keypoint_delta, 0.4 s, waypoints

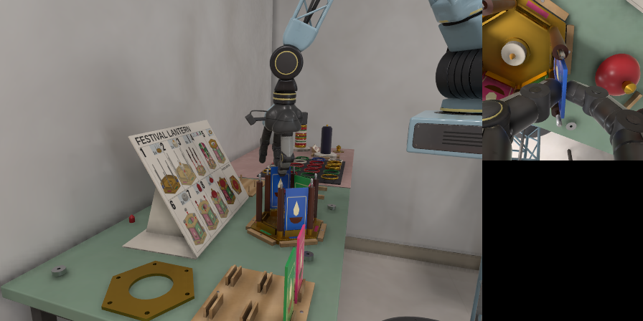R 111 203 844, -1 99 11, -17 -11 98, 0, tips 0 -12 175, 30 95 176, 0 10 177, -30 95 176. Camera 357, 0 21 98, 100 0 0

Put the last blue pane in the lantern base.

R500511499t500512495i500500500m500482491r500500499
